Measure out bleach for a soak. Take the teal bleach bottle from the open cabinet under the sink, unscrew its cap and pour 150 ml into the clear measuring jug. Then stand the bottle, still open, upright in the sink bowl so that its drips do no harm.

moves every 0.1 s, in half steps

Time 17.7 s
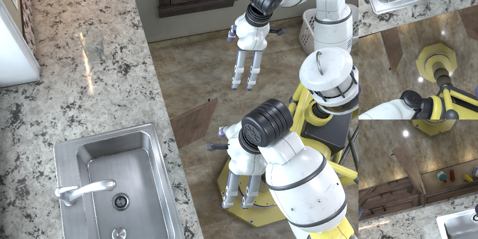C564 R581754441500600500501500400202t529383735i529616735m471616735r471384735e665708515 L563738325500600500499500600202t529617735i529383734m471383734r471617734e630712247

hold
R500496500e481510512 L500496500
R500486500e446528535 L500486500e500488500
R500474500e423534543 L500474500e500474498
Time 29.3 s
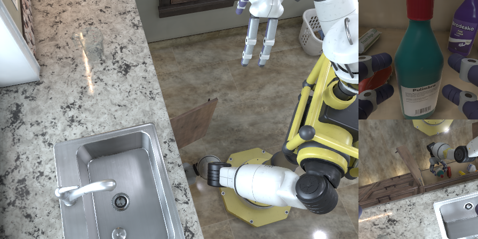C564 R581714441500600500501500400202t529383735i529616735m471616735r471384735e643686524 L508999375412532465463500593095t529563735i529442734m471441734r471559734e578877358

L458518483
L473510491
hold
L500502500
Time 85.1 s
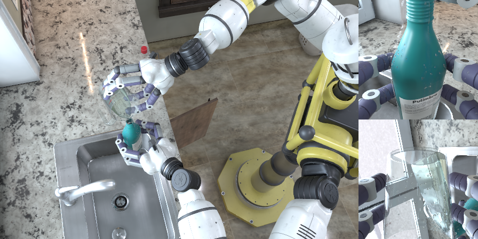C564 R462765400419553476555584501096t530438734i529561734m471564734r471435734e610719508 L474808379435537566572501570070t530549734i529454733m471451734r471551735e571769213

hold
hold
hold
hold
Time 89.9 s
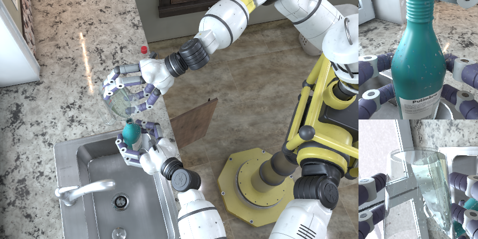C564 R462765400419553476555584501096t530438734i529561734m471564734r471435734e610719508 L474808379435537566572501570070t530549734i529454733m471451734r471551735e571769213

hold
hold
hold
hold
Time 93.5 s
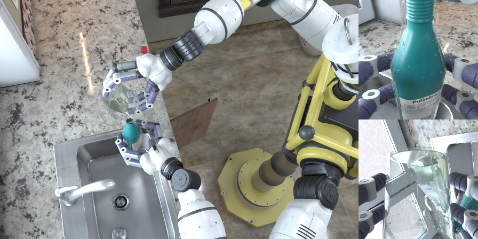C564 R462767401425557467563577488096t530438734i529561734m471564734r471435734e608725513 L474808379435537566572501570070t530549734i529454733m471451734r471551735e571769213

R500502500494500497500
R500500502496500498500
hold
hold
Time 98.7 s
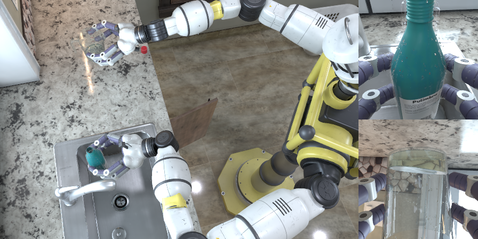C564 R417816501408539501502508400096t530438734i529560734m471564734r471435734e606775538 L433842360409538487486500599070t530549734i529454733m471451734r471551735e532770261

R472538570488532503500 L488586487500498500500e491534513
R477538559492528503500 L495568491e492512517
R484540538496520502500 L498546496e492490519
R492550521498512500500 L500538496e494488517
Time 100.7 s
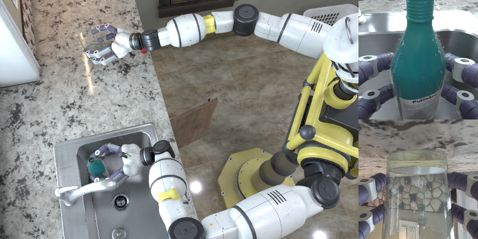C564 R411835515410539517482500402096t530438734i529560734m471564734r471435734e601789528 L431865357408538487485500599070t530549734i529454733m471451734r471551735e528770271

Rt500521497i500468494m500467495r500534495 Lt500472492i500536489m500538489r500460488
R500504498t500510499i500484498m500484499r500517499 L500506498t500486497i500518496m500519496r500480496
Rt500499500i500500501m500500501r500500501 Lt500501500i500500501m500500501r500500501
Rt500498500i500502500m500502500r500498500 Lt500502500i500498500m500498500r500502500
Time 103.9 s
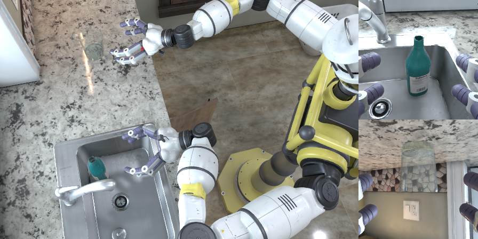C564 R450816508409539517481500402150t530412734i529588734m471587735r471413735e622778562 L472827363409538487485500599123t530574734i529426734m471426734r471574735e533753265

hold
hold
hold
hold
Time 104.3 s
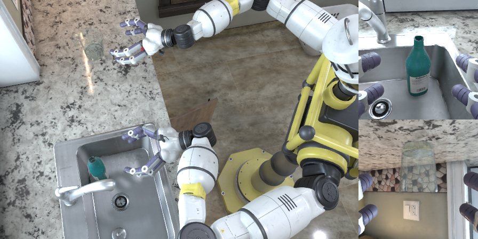C564 R450816508409539517481500402150t530412734i529588734m471587735r471413735e622778562 L472827363409538487485500599123t530574734i529426734m471426734r471574735e533753265

hold
hold
hold
hold
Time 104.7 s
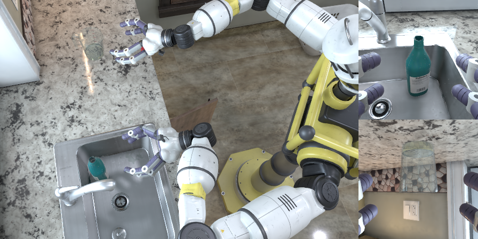C564 R450816508409539517481500402150t530412734i529588734m471587735r471413735e622778562 L472827363409538487485500599123t530574734i529426734m471426734r471574735e533753265

hold
hold
hold
hold
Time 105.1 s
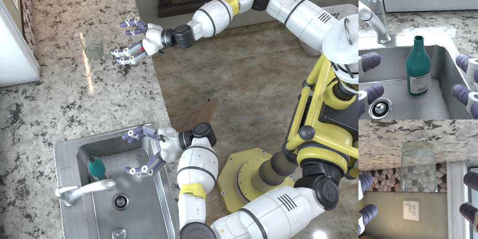C564 R450816508409539517481500402150t530412734i529588734m471587735r471413735e622778562 L472827363409538487485500599123t530574734i529426734m471426734r471574735e533753265

done
